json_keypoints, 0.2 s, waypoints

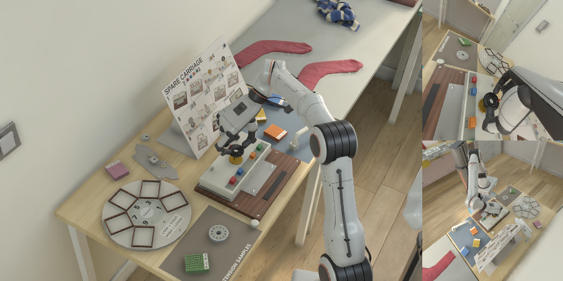R 419 -430 97, 2 1 -100, 75 66 2, 27, tips 23 33 156, 23 99 157, 9 64 90, -14 61 80, -32 59 73. Base. Camera 277 847 1391, 12 -71 -70, -98 -19 1
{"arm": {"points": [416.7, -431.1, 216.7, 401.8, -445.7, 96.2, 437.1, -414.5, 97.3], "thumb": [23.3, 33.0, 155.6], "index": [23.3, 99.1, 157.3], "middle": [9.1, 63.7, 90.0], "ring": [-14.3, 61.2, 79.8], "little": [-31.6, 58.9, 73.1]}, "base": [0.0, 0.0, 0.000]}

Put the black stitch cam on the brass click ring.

{"arm": {"points": [415.9, -433.2, 207.5, 406.4, -442.1, 87.1, 430.7, -422.1, 87.9], "thumb": [25.3, 56.1, 147.4], "index": [27.0, 76.2, 146.4], "middle": [9.1, 63.8, 90.8], "ring": [-14.4, 61.5, 79.2], "little": [-30.4, 58.9, 74.1]}, "base": [0.3, 0.5, 0.000]}
